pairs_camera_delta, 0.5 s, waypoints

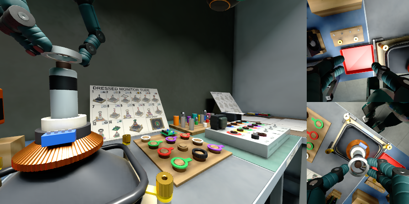R -123 -73 141, 0 100 4, -39 4 -92, 34, tips 0 -26 145, 12 26 147, -12 25 146. L -361 -36 119, 0 100 3, 96 -1 28, 53, tips 0 36 145, 12 -34 146, -12 -35 147. Base. Head -7 2. Camera 196, 0 -100 -4

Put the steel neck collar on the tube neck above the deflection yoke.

R: position x=-1 y=+27 z=+2 rotation rx=-1.3 ry=-0.2 rz=-1.1 grip=-15 thumb thumb_x=+0 thumb_y=+11 thumb_z=-4 index index_x=+0 index_y=-11 index_z=-2 middle middle_x=+0 middle_y=-9 middle_z=-2 | L: position x=+0 y=+0 z=+0 grip=+1 thumb thumb_x=+0 thumb_y=+0 thumb_z=+0 index index_x=+0 index_y=+1 index_z=+0 middle middle_x=+0 middle_y=+1 middle_z=+0 | base forward=+0 left=+0 turn_left=+0.0 | head pan=+0.1 tilt=+0.1
